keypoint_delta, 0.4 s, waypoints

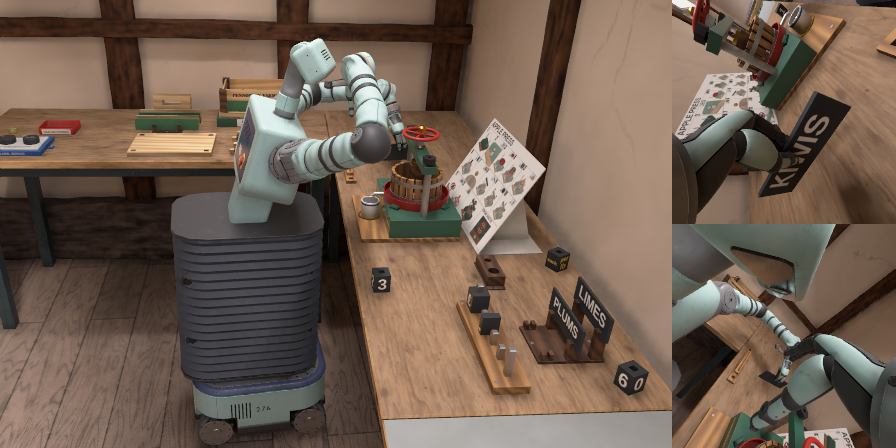R 62 543 1778, 2 95 32, 3 -32 95, 81, tips 12 -10 103, 17 88 105, 3 90 106. L 253 806 2136, 26 96 9, -31 -1 95, 1, tips 13 -32 105, 19 -46 106, 4 -46 106. Base. Camera 1689, 1 47 88, 100 -3 0

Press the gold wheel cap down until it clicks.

R500500500t500500500i500501500m500500500 L504506429508501483499501490t502485494i498510495m500506497 B500500500
